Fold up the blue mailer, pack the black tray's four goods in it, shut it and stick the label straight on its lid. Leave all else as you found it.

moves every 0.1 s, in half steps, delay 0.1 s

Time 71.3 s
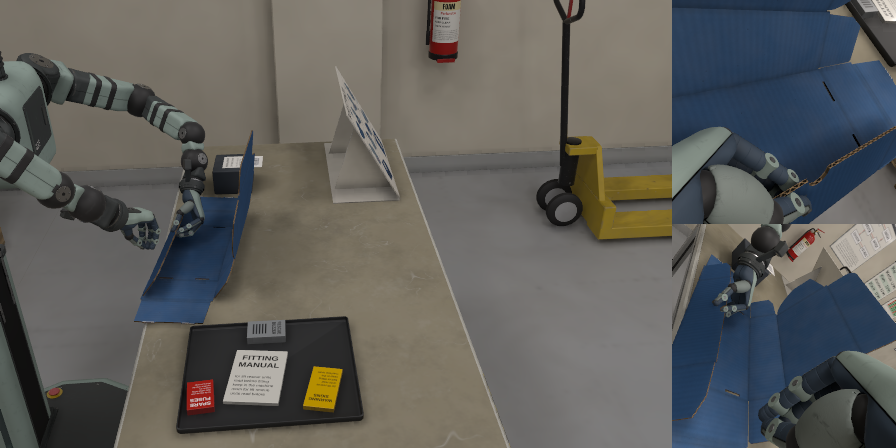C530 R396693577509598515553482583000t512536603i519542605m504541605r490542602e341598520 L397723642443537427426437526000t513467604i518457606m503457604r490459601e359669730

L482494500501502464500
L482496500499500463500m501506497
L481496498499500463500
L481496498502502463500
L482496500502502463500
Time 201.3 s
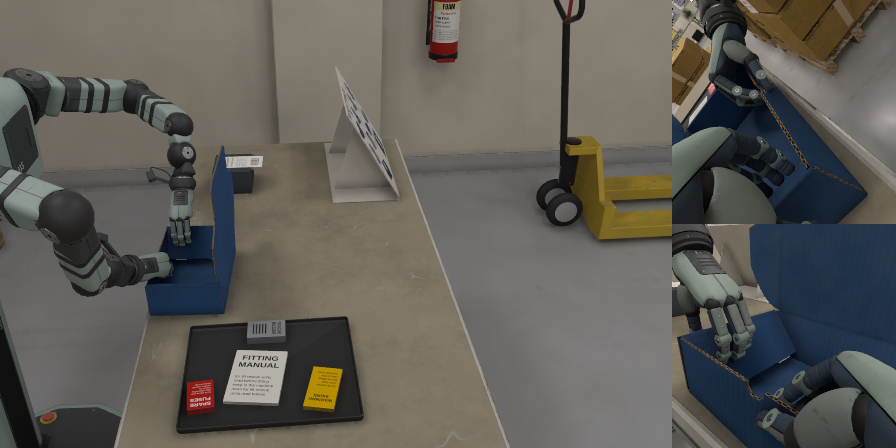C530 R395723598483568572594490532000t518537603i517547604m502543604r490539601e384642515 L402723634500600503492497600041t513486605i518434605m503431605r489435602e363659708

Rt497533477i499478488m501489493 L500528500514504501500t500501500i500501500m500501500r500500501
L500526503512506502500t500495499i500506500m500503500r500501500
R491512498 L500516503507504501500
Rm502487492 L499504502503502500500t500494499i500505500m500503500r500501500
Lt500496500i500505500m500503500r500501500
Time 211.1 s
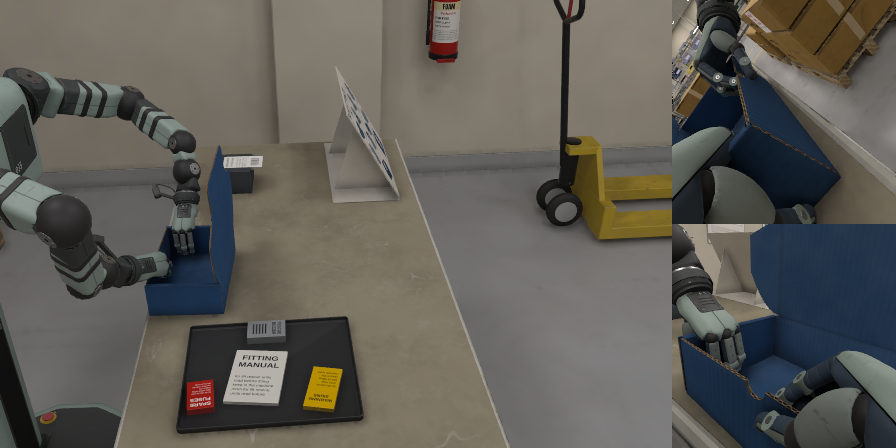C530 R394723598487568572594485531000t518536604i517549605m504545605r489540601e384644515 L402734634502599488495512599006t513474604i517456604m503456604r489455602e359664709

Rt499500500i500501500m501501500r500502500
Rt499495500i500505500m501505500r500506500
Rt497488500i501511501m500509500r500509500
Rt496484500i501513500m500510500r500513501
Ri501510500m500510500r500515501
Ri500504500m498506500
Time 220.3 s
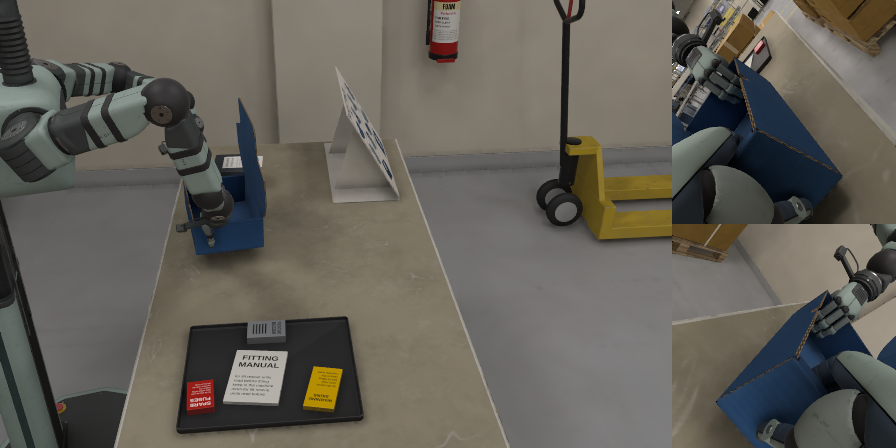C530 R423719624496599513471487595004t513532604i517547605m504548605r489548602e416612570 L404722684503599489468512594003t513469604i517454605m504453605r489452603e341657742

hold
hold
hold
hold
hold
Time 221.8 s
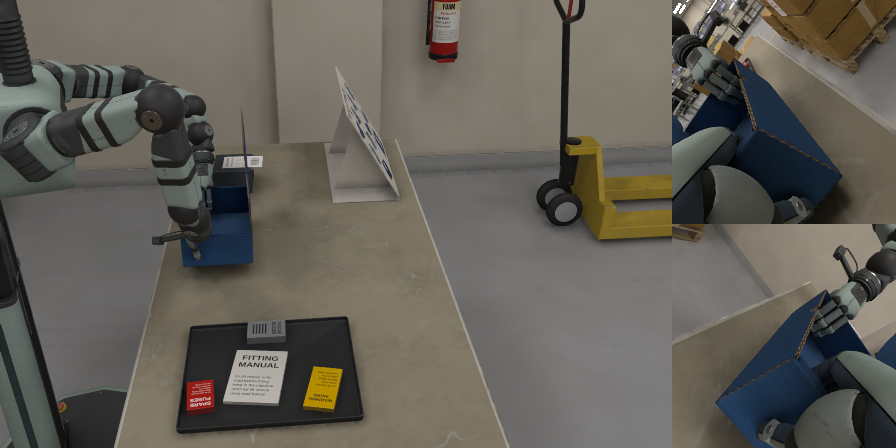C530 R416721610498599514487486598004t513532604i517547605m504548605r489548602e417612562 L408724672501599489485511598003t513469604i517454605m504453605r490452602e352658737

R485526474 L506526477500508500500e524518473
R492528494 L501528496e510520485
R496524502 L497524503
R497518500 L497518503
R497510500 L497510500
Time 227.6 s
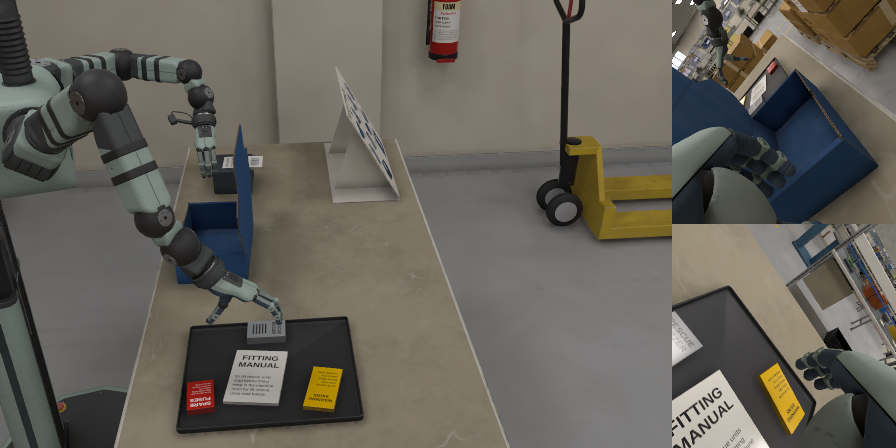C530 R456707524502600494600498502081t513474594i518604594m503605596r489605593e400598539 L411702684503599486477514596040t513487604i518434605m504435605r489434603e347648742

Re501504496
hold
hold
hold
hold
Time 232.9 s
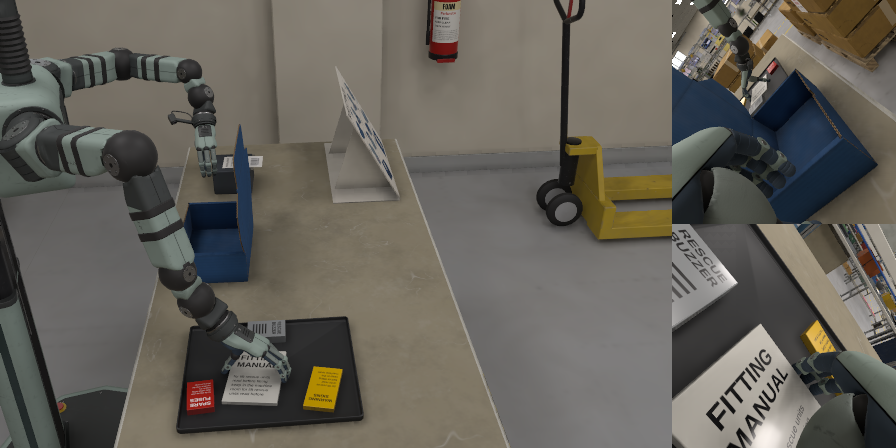C530 R457736522502600492600497492081t512476596i518598599m503601600r489597598e409623535 L411702685503599486477514596040t513487604i518434605m504435605r489434603e347647742

Rt501506503m501492504r500495503
Rt501506503m501491504r500501499
R493506499t500502501m501490504
Rt500501500m501489504
R496506499m501489503
hold
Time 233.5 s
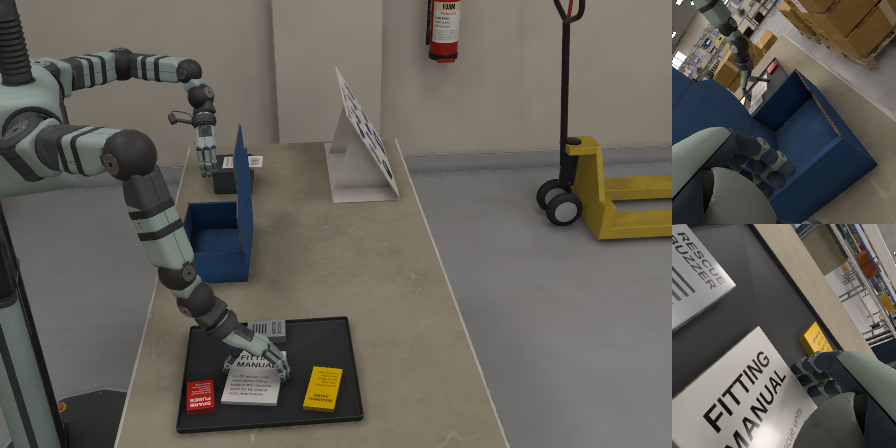C530 R457736522503600492600496492081t512479598i518599599m503599602r489596599e409623535 L411702685503599486477514596040t513487604i518434605m504435605r489434603e347647742

R493504499m501489503
Rm501490503
R493506499
Rt500503502i500497502m500495501
R493506499t500507503i500495502m500494501
Rt501511504i500493502m500492501r501499500
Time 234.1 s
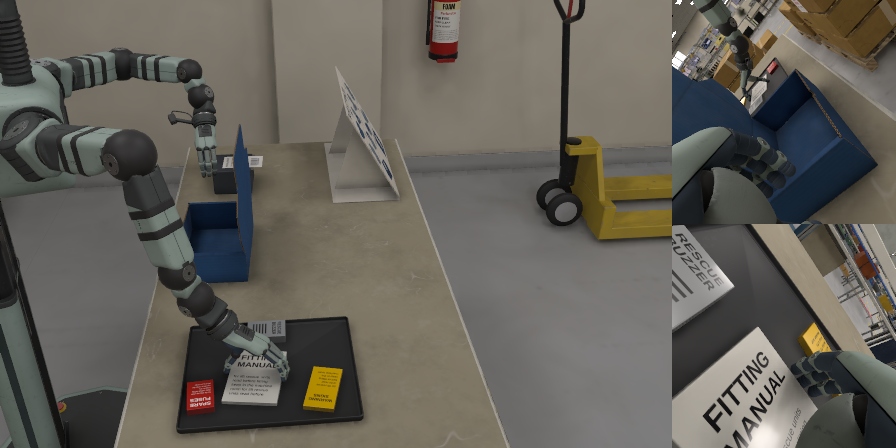C530 R457736522504600492600496492081t512479598i518598599m503597603r489596598e409623535 L411702685503599486477514596040t513487604i518434605m504435605r489434603e347647742

Ri500495502
Ri500495502m501491502
R496504499
Rt500509503
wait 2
Re493504489
Re480508471
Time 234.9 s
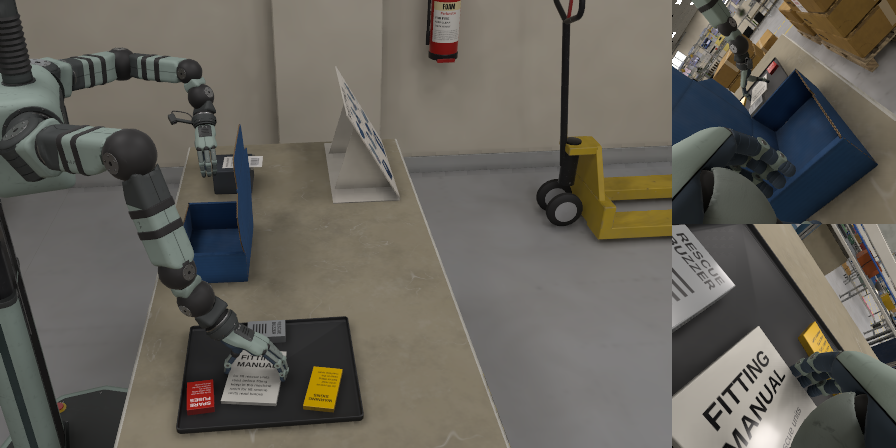C530 R457735522502600492600497492081t513482599i518596600m503596603r490596598e409622535 L411702685503599486477514596040t513487604i518434605m504435605r489434603e347647742

Re471508460
Re469514459
R496504499e474510468
R496498499e484504482
R496490499
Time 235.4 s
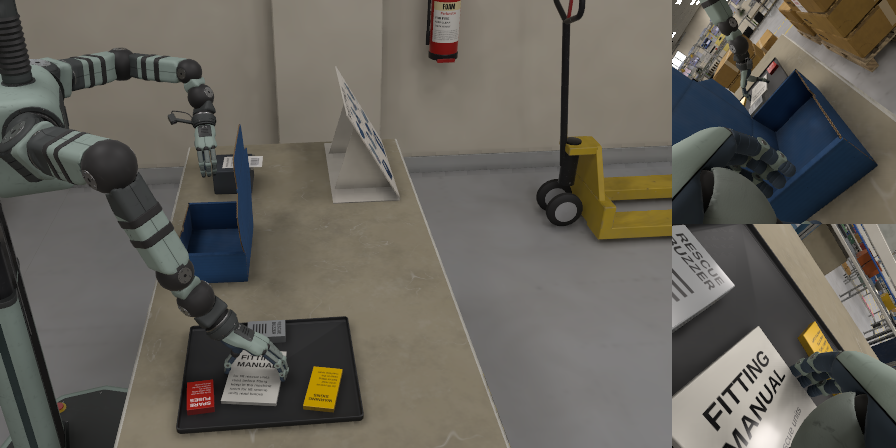C530 R457735522502600492600497492081t513482599i518596600m503596603r490596598e402624526 L411702685503599486477514596040t513487604i518434605m504435605r489434603e347647742

R496480499t498507502m500491502r500501500
R497462500
R497438500
R497422500
R496418499i500494502r500499501
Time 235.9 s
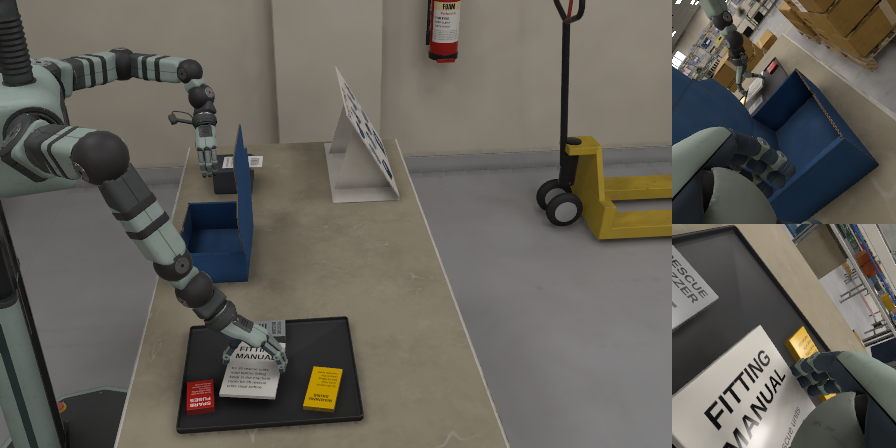C530 R457728522502600493600498492081t513483599i518596600m503596603r490597598e399617525 L411702685503599486477514596040t513487604i518434605m504435605r489434603e347647742

R491420505499498502500
R481424520497496503500
R467436540499492504500r500498501
R449460565499486507500
R440482580498482509500e500458544
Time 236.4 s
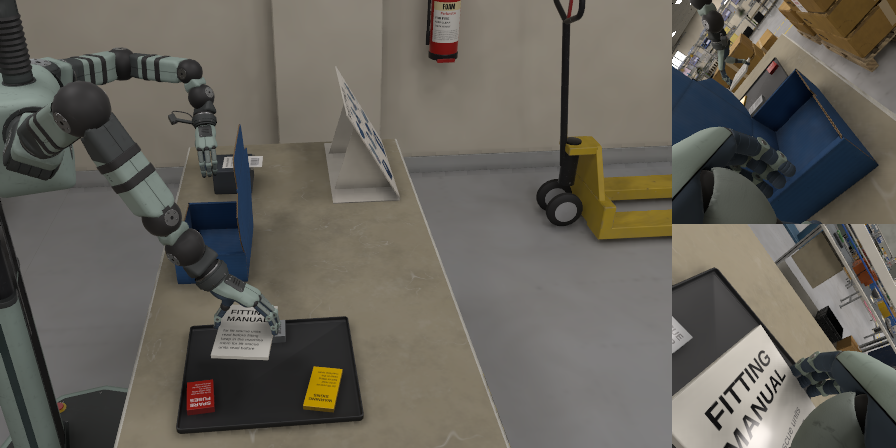C530 R453708527500600492600499496081t513483599i518596600m503596603r490596599e393598531 L411702685503599486477514596040t513487604i518434605m504435605r489434603e347647742

R437492586498480509500e509466549
R438496588498482509500
R441496591499482507500
R443498591501484506500
R451500594501488506500t498506502m500490502r500498501
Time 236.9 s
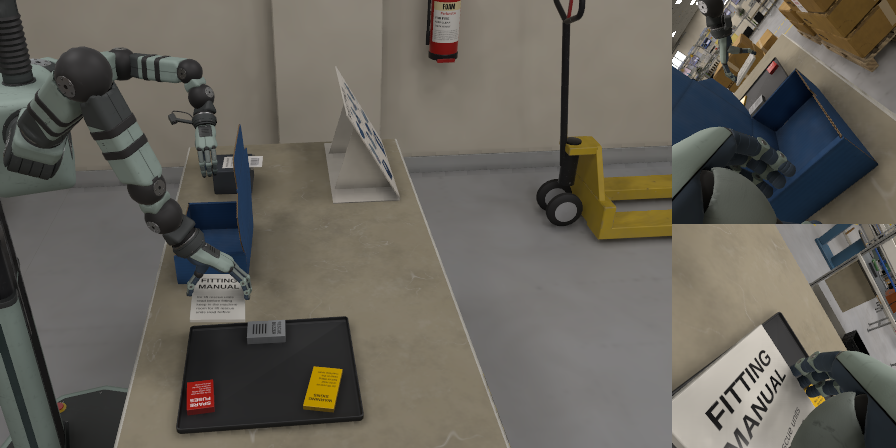C530 R437705550495599490599507514081t513483599i518596600m503596603r490595600e393588543 L411702685503599486477514596040t513487604i518434605m504435605r489434603e347647742

R458500598500492503500
R469502601
R478502606
R485504607501504498500
R488504606502506494500
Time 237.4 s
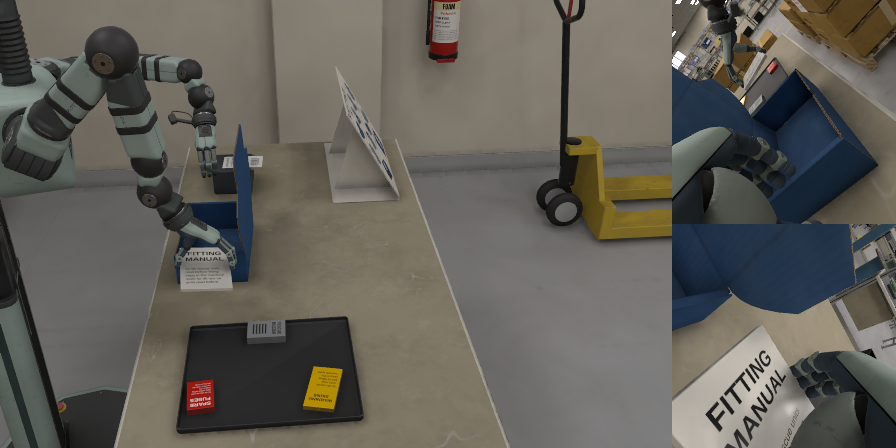C530 R427705577493599490598509520081t512482599i518596600m503595603r490595600e401585566 L411702685503599486477514596040t513487604i518434605m504435605r489434603e347647742

R489504608502506494500
R490506606502508494500e467520644
R490506603502508494500e470524602
R491506602504508493500e484524567
R493506603504508493500e499528546
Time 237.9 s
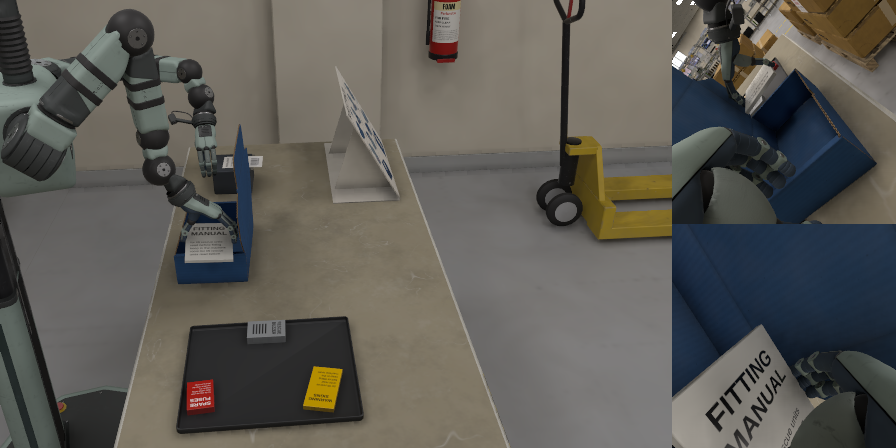C530 R425707607497600491599504514081t512482599i518595600m503595603r490595600e396589606 L411702686503599486477514596040t513487604i518434605m504435605r489434603e347647743

R495506604502508494500e509534533
R493506606502508494500e516540528
R493504587504506495500e515540523
R494500545e507520511
Re503508503
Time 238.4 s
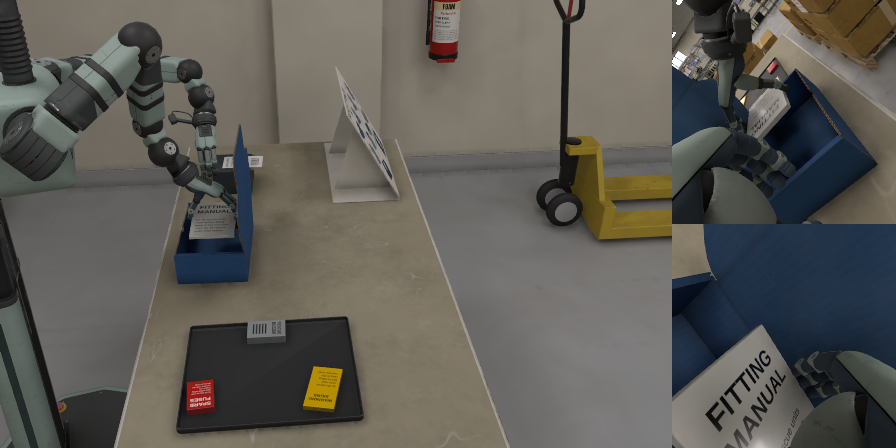C530 R424708635502600493600499506081t512482599i518595600m503595603r490595600e397599616 L411702685503599486477514596040t513487604i518434605m504435605r489434603e347647742

hold
hold
hold
Rt499506502i500494503m499491502
R501500496
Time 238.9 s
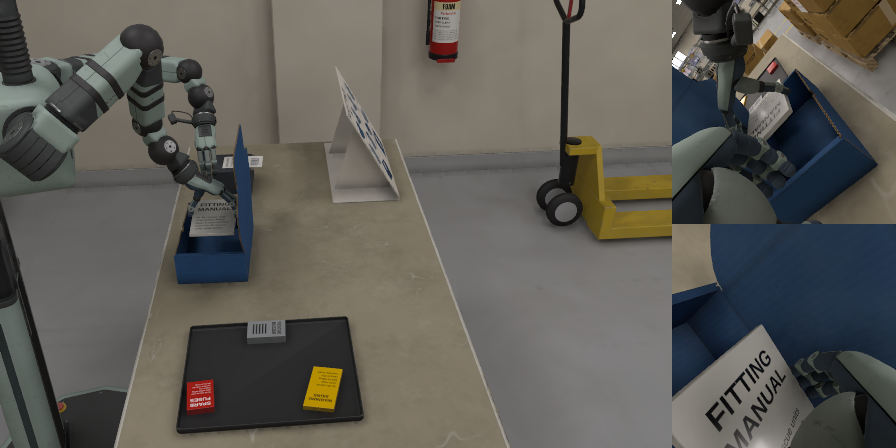C530 R423708637502600494600498506081t512482599i518595600m503595603r490595600e397599617 L411702685503599486478514596040t513487604i518434605m504435605r489434603e347647742

hold
hold
hold
hold
R499522504500502500500e522534502
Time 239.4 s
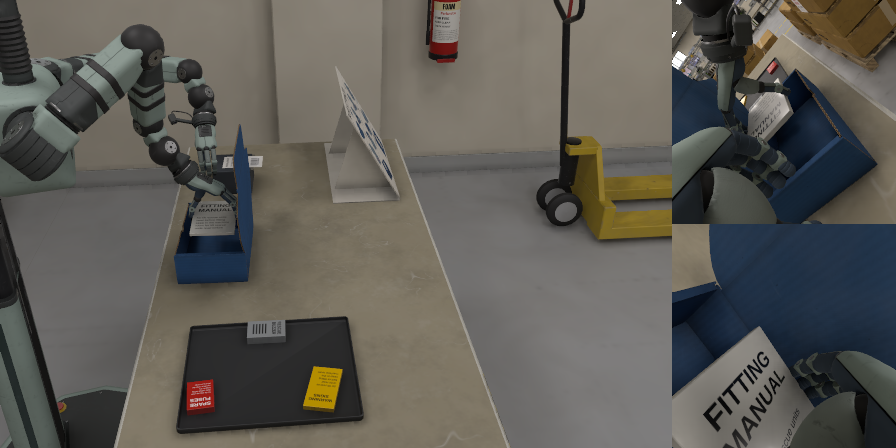C530 R424708636502600494600498506081t513482599i518595601m503595603r490594600e398599616 L411702685503599486477514596040t513487604i518434605m504435605r489434603e347647742

R500546510500504500500e542568503
R501558508e545578498
R500562503e541584497
R497564497e527578504
R497562497e514568511
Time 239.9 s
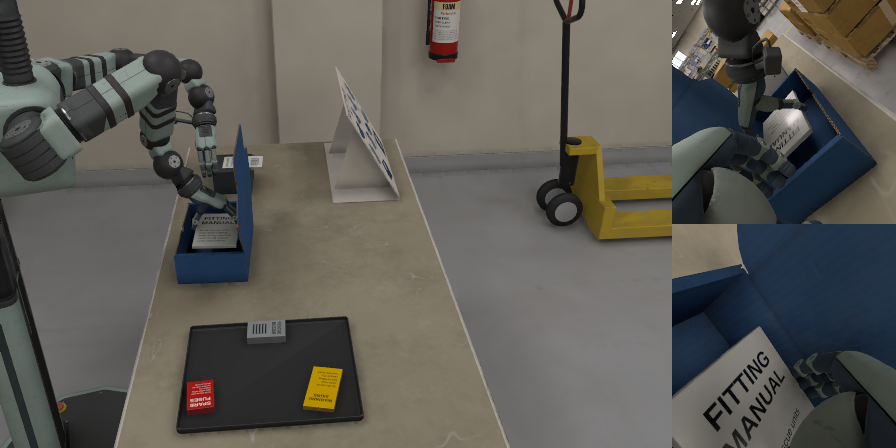C530 R424721638502600493600498504081t513482599i518595601m503595603r490594600e407615616 L411702685503599486477514596040t513487604i518434605m504435605r489434603e347647742

R496556499e512562505
R496550499e515560494
R498538499e511544493
R500526497
R498520496502500501500t500510503i500495501m501494502r500497501
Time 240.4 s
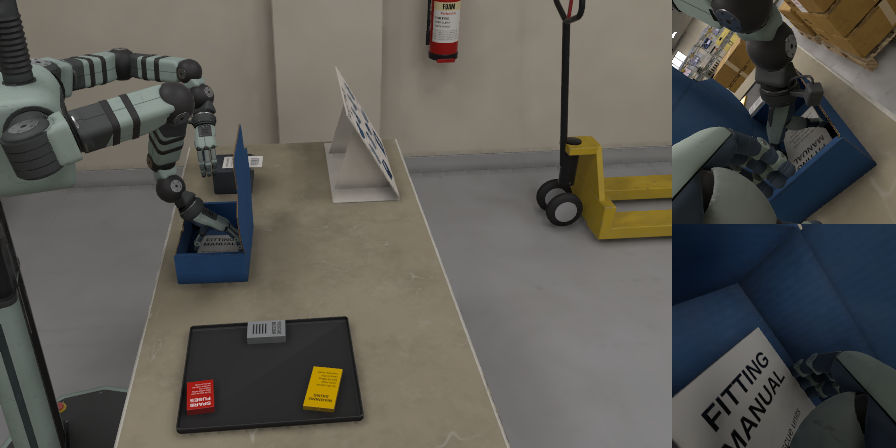C530 R424735638503600493600497504081t513481599i518595601m502594603r490595600e410630617 L411702685503599486477514596040t513487604i518434605m504435605r489434603e347647743

R498520496
hold
hold
R498512496t499508503i500497502m501495502r500498501
R498506496t500503501i500499501m500498501r500499500
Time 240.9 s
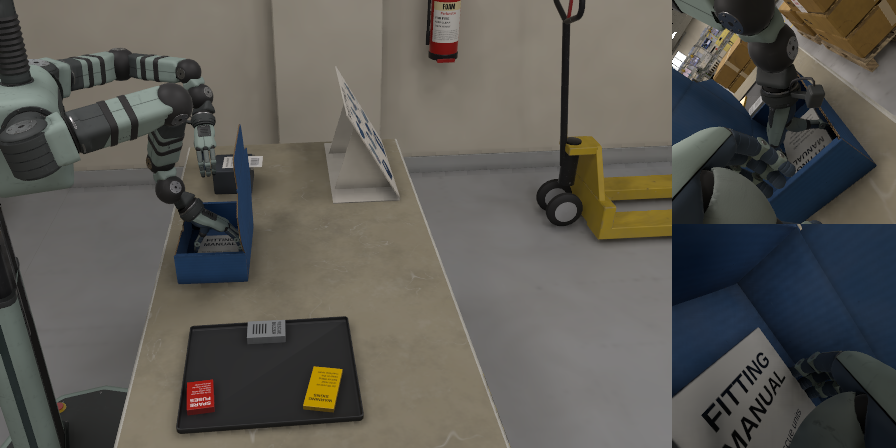C530 R424735638504600493600496504081t513481599i517595600m502594603r490594600e410631617 L410702685503599486478514596040t513487604i518434605m504435605r489434603e347648742

Rt500499500i500500499m499500500r500500499
R498500496t500499499i500500499m500501499r500501499
R497468495t499499499i500501499
R498432496t499499499i500501499m500501499r500502500
R497412497t500497498i500504498m500505497r500505497
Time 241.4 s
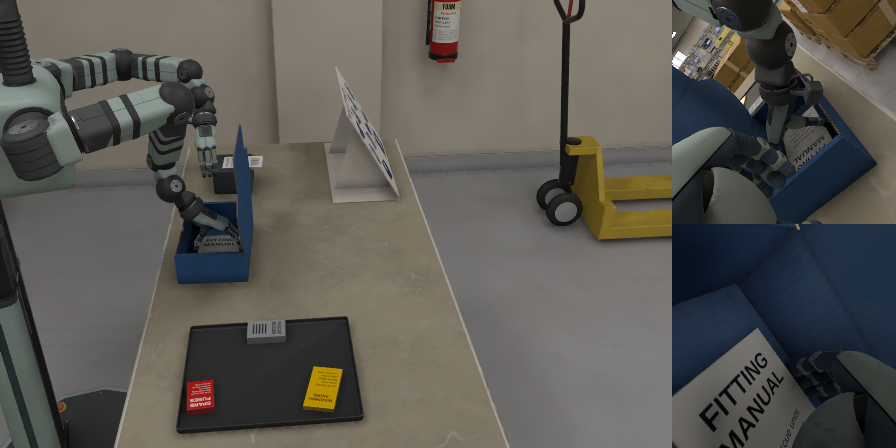C530 R424733638503600493600498504081t513480598i517596599m502596602r490595599e410628617 L411702685503599486477514596040t513487604i518434605m504435605r489434603e347648742

R495410496t500496497i500507496m501507495r500508495
R498412493i500505497m501506496r500506495
R500416484499500502500t500499499i500502499e495434459
R501438452497498503500r500501499e507448438
R503464417499496504500e516462417
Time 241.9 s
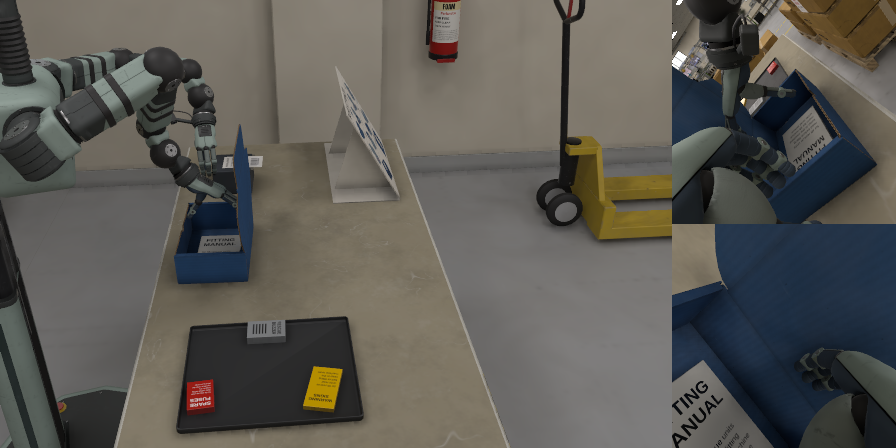C530 R424709637502600493600498504081t512476595i517602596m503603597r490603594e408607609 L411702685503599486477514596040t513487604i518434605m504435605r489434603e347647743

R504484397498494506500e522476401
R503494389498492506500i500501500e523488387
R502500388498492506500e519498373
R502500390498494506500
R501500392499494507500
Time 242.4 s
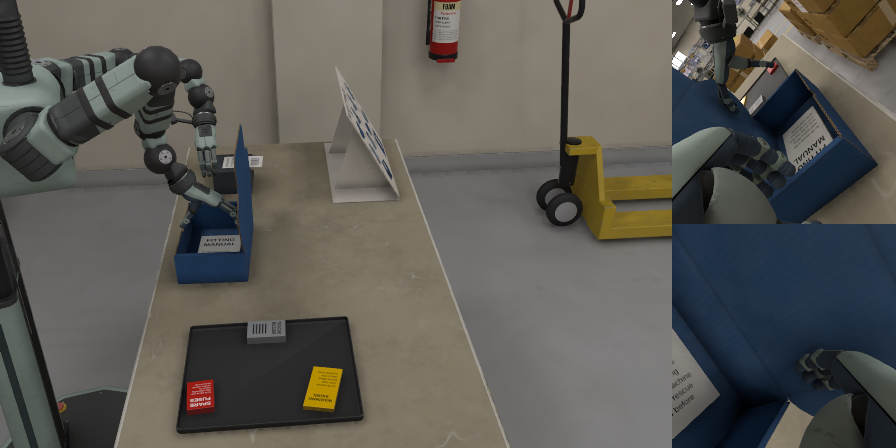C530 R425704610498600492599503511081t513476595i517603596m503603597r490604594e413601580 L411702685503599486477514596040t513487604i518434605m504435605r489434603e347647743

R502500390499494507500
R503500389498494506500
R506500391496494505500
R512500401497496503500
R519498407499498502500
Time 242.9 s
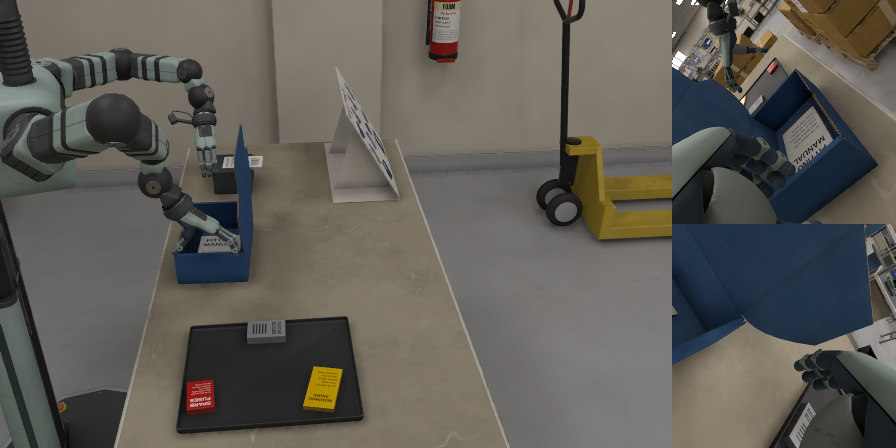C530 R427704581493599490598509516081t513476595i517603596m503603597r490604594e401609532 L411702685503599486477514596040t513487604i518434605m504435605r489434603e347647743

R527500416499500502500
R536502428
R543502435498502499500e446640471
R553504432498508499500e471572491
R565506424497512497500e488504495
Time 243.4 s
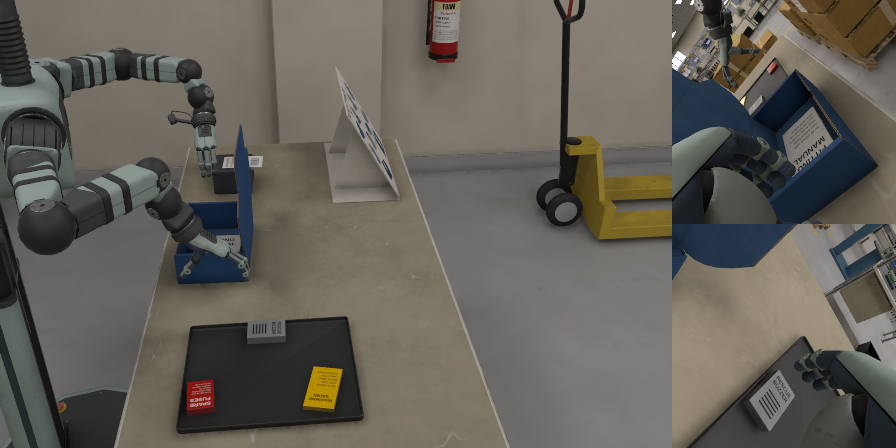C530 R435705560492599491598509517081t513476595i517603596m503603597r490604594e378645508 L411702685503599486477514596040t513487604i518434605m504435605r489434603e347647742

R577502431499512494500e506474499
R582502432499514494500
R583502434501514493500
R583504434501514493500
R583504434501514493500
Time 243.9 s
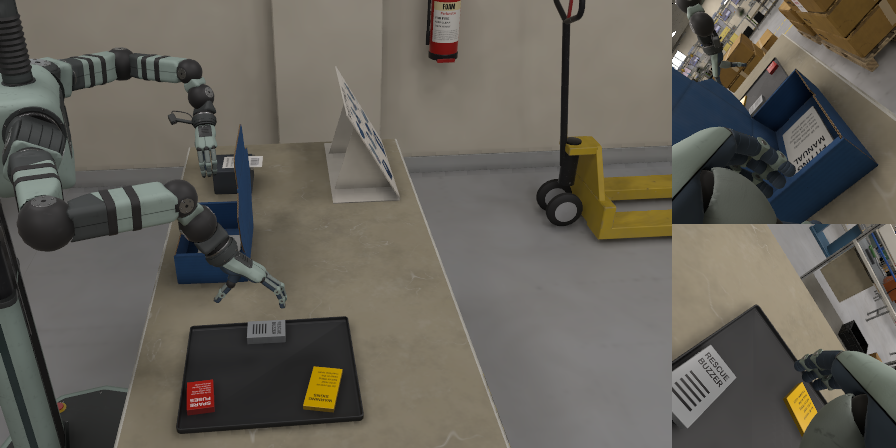C530 R457707540493599492600507505081t513476595i517603596m503603597r490604594e380639508 L411702685503599486477514596040t513487604i518434605m504435605r489434603e347647742

R582502435501514493500
R582502438501514493500
R584502439501512493500
R585504441501512493500
R581506442502514494500
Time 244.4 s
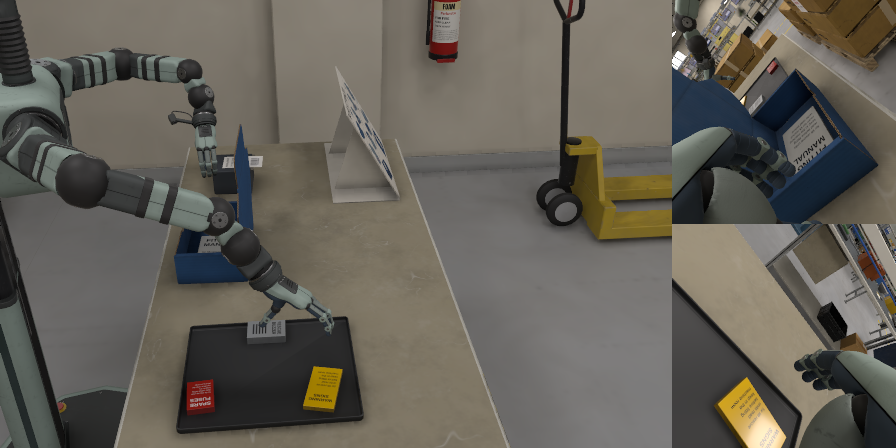C530 R480709521497600492600502492081t513476595i517603596m503603597r490604594e396626519 L411702685503599486477514596040t513487604i518434605m504435605r489434603e347647742

R553504464
R519500490
hold
hold
hold
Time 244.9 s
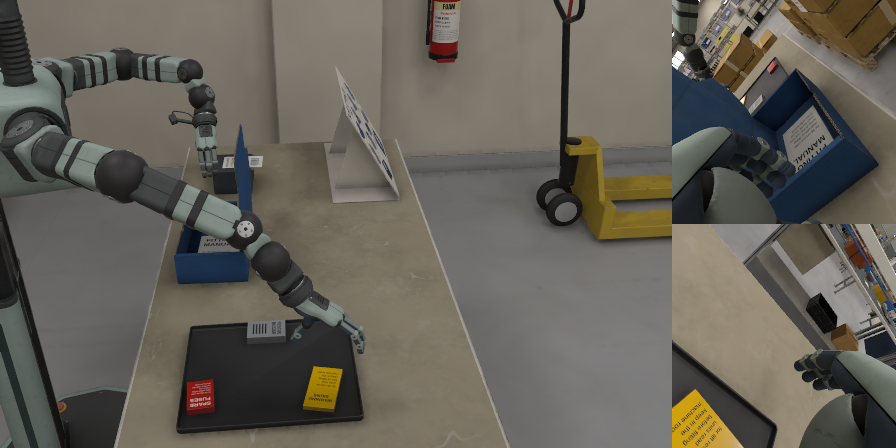C530 R492710512499600493599500486081t513476595i517603596m503603597r490604594e406629529 L411702685503599486477514596040t513487604i518434605m504435605r489434603e347647743

hold
R497498503
R495498506
hold
hold
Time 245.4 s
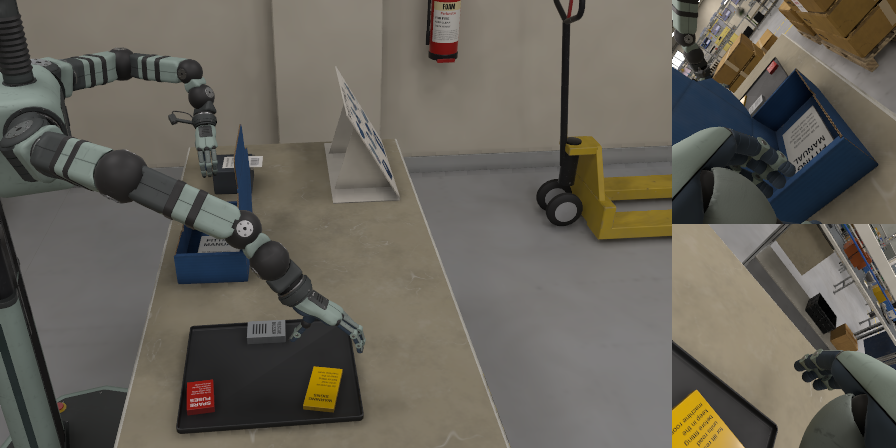C530 R492710512499600493599500486081t513476595i517603596m503603597r490604594e405629529 L411702685503599486477514596040t513487604i518434605m504435605r489434603e347647742

hold
hold
R497516500t500502502i500495503m500498502r500498502
R496534499501502498500t500506504i500491505m500494504r500494504
R494542498t500509506i500489507m500491506r500491506
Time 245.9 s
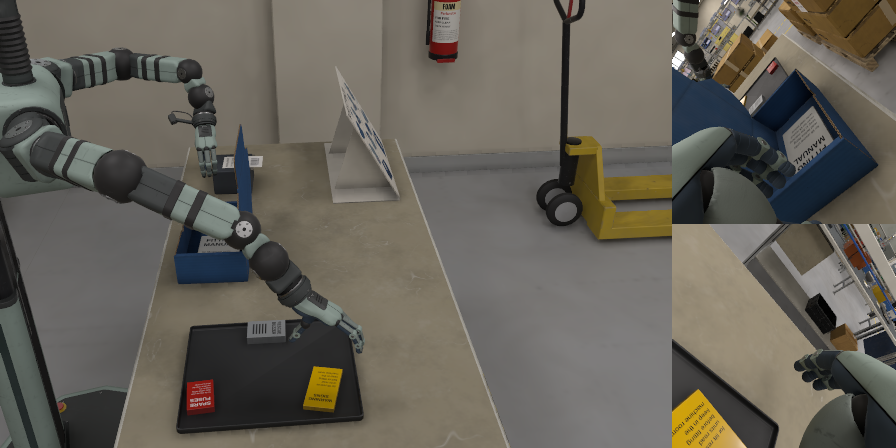C530 R492711512499600493599500486081t512476596i517602597m503603597r490603594e406630529 L411702685503599486477514596040t513487604i518434605m504435605r489434603e347647743

R494542498500502500500t500510506i500489506m500489506r500489506
R493542499i500491504m500489504r500489505
R494542501t500506502i500494502m500494502
R494540501t500507502i500497501m500496501r500496501
R496542502t500505502i500497501m500496501r500496500
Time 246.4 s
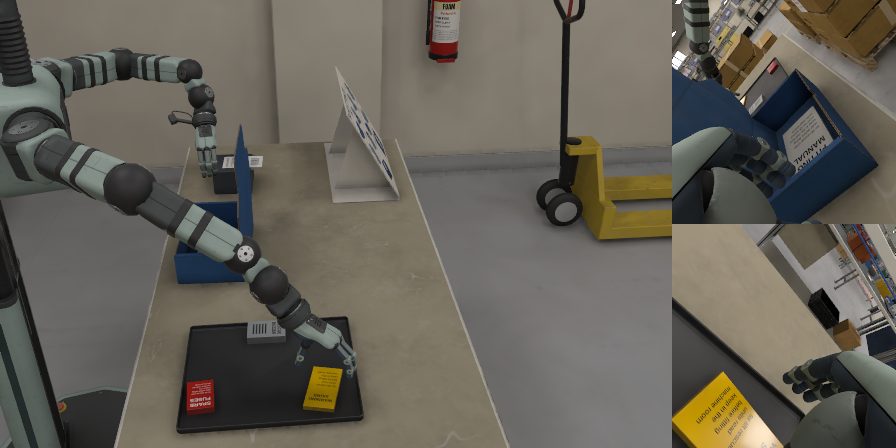C530 R491723511499600493599500484081t512488603i517587605m503588605r490589602e408638531 L411702685503599486477514596040t513487604i518434605m504435605r489434603e347647743

R496542502500502500500t500502501
R496540502
R496522502t500502501i501500500m500501500
R496506502t500507502i500499501m500499500
Rt500511502i500496501m500498500
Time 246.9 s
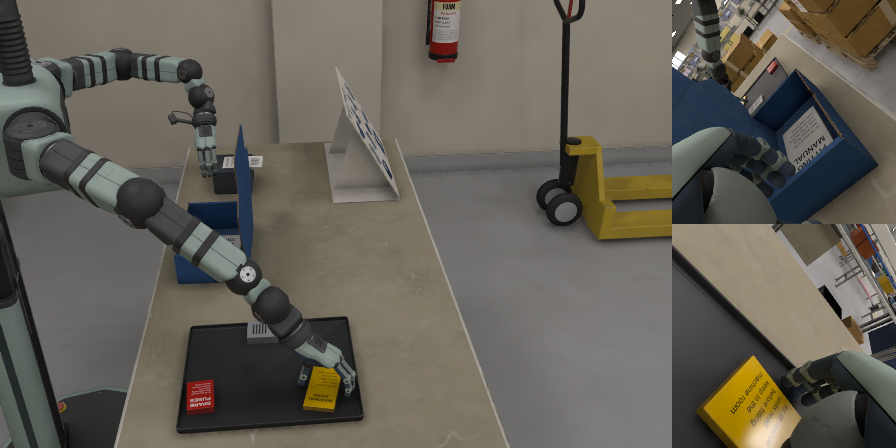C530 R491733511500600493599499483080t512492604i517584606m503585605r490585602e410646535 L411702685503599486477514596040t513487604i518434605m504435605r489434603e347647743

Rt500501500i500501500m500499500
Rt501503501i500499500m500498500
R497504500t501507501i500498500m500497500
R496508502t501510502i500496501
R497498500500500500500
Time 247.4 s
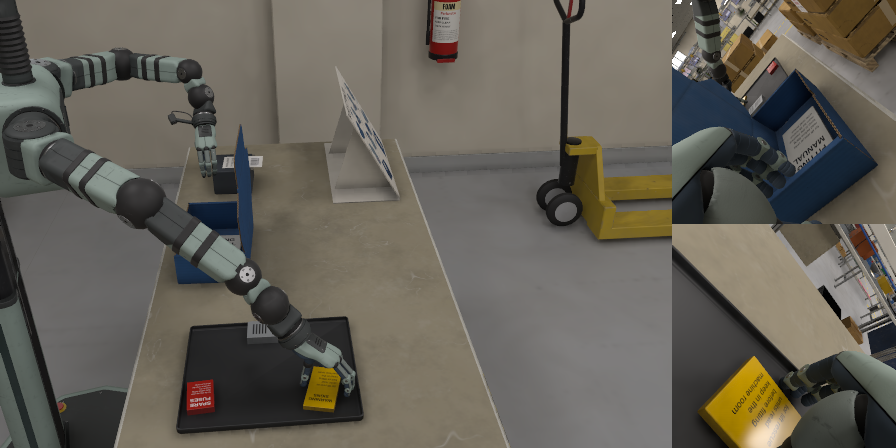C530 R491733511500600493599499483073t512497605i517581607m503583605r490585602e410646535 L411702685503599486477514596040t513487604i518434605m504435605r489434603e347647742

hold
hold
hold
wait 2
Rr500495500
R494500501
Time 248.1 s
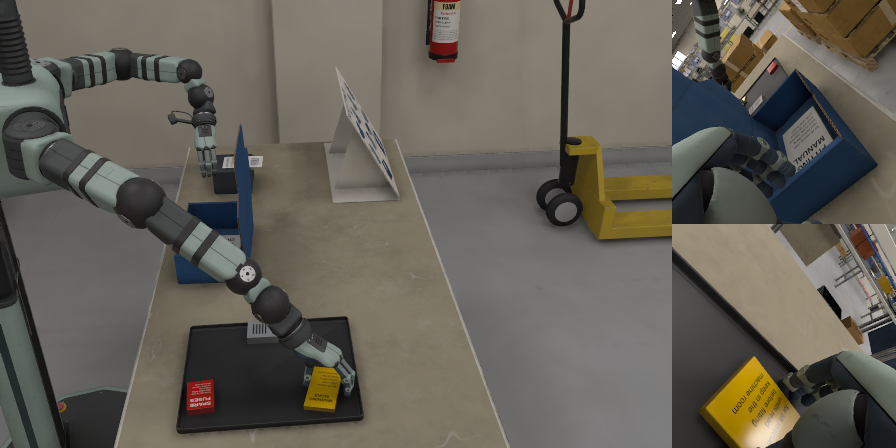C530 R491733511500600493599499483066t512502606i517579607m503581605r490584602e410646535 L411702685503599486477514596040t513487604i518434605m504435605r489434603e347647742

hold
R497502500t501504500
R497502500
hold
Rt501505500m500499500r500499500
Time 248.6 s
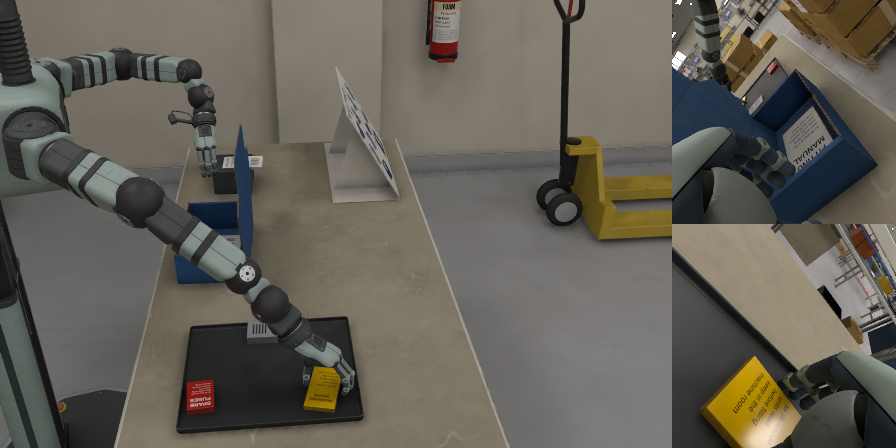C530 R491733511500600493599499483065t512503606i517579607m503581605r490580602e410646535 L411702685503599486477514596040t513487604i518434605m504435605r489434603e347647742

Rt501507501i500497500m500498501
Rt501511500i500495500m501497500
R497500500t501512500i500495500
Rt501511500i500496500m500497500
Rt501510499i500496499m500497500r500497500
Ri500495499
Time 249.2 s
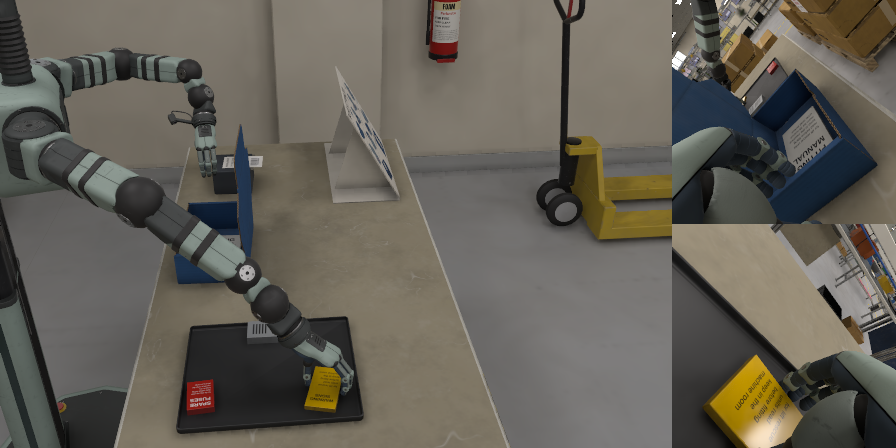C530 R491733511499600493599499483057t512507606i517575607m504578605r490579602e410646535 L411702685503599486477514596040t513487604i518434605m504435605r489434603e347647742

Rt501510499i500495500m500497500r500497500
Rt501506499i500495500r500496500
Rt501507499m500497500r500496500
hold
Rt501509499i500494499m500497499r500499500
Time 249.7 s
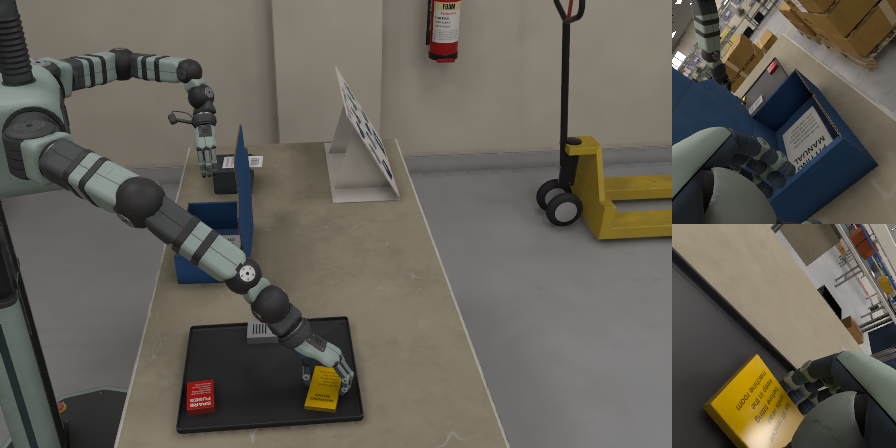C530 R491733511500600493599499483055t512507605i517574606m503575605r490574602e410646535 L411702685503599486477514596040t513487604i518434605m504435605r489434603e347647742

Rt501510499
Ri500494500m500497500
Rt501511499i500493500m500496500
R497498500
R497494500t501512499r500499500
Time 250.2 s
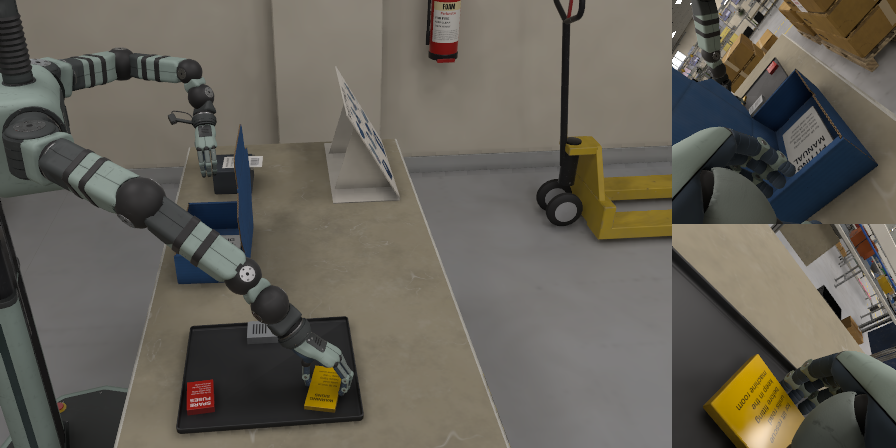C530 R491733511500600493599499483054t512507604i518573605m504574605r490574602e410646535 L411702685503599486477514596040t513487604i518434605m504435605r489434603e347647742

R497488500
R497478500
R496466499
R496446499
R496426499
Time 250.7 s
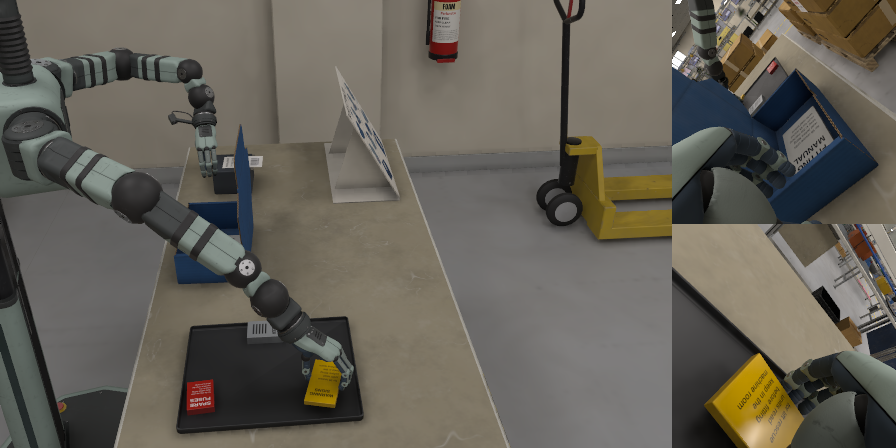C530 R491728511500600493599499483054t513507604i518573605m504574605r490574602e409642533 L411702685503599486477514596040t513487604i518434605m504435605r489434603e347647743

R493414502
R488414505499498502500
R468426520499496502500
R444442540497492503500
R426464553499490504500e438478449
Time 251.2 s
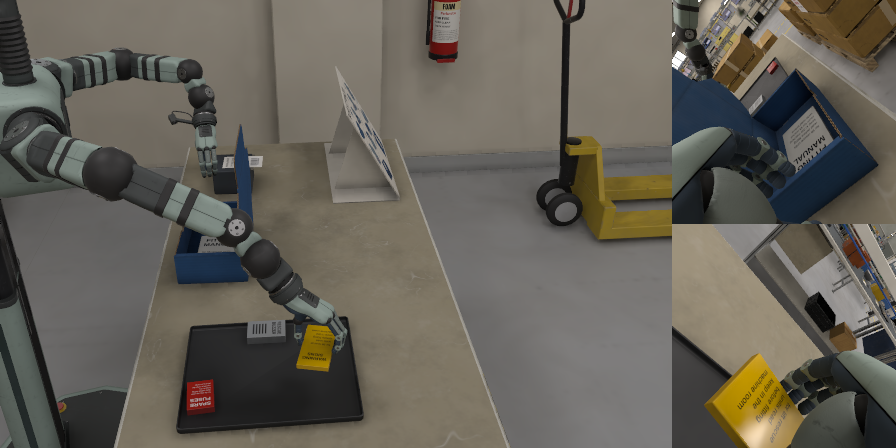C530 R487708514499600493599500485054t513507604i518573605m504574605r490574602e402627525 L411702685503599486477514596040t513487604i518434605m504435605r489434603e347647743

R415482562498488506500t499512500i500492500m500496500e438504449
R411494567498486506500
R411496567499486507500
R412498570499486507500e448572462
R412496573501486506500e456586474
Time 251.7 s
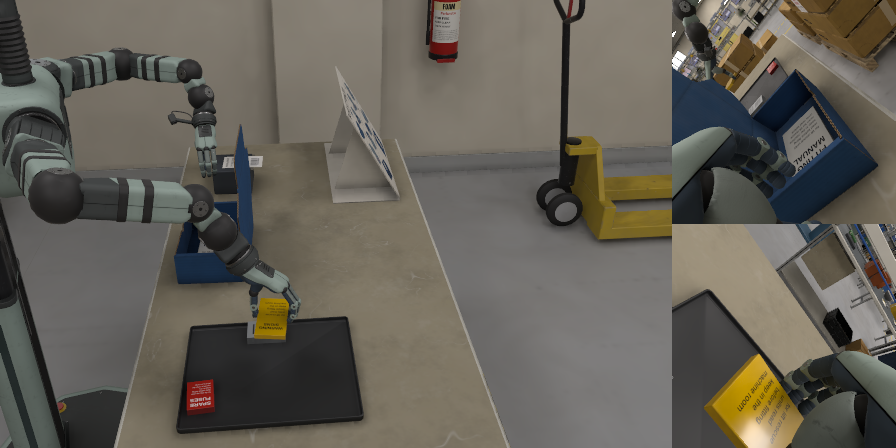C530 R466705531496600492600504497054t512507605i518573605m504574605r490574602e384629511 L411702685503599486478514596040t513487604i518434605m504435605r489434603e347647742

R412496570501486506500e470558489
R413496568498486506500e482526493
R412498570498486506500e493504496
R413498574501488506500e504482501
R421500580501490506500t501512499m500496499
